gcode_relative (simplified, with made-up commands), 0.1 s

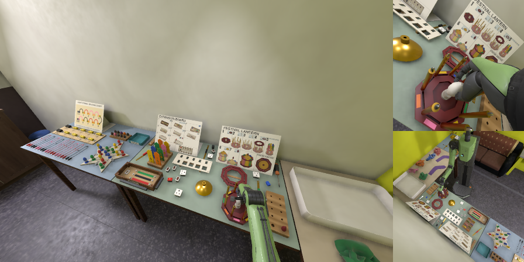R 544 -196 877, 0 0 -100, 99 -12 0, 12, tips 5 28 124, 24 65 126, 7 45 69, -10 42 62. Base. Camera 138 9 1609, 81 8 -58, 10 -99 0

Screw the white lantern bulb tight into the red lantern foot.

G91 G1 X0.0 Y0.0 Z0.0 A0.0 B0.0 C0.0 S0.0
M100 (thumb) 0.9 0.4 -0.5
M100 (index) -1.9 -0.2 -0.2
